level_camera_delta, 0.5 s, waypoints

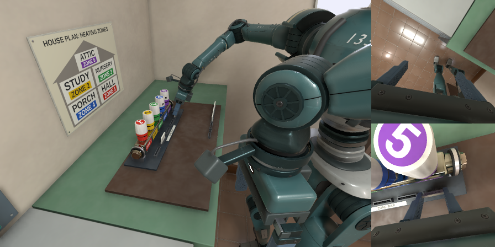R -44 462 833, -32 94 7, 20 0 98, 45. L 106 285 175, 0 100 0, -7 0 100, 110. Base. Camera 520, 0 54 84, 100 0 0

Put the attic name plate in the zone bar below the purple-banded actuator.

R501505500499500500510 L500500500 B500500500
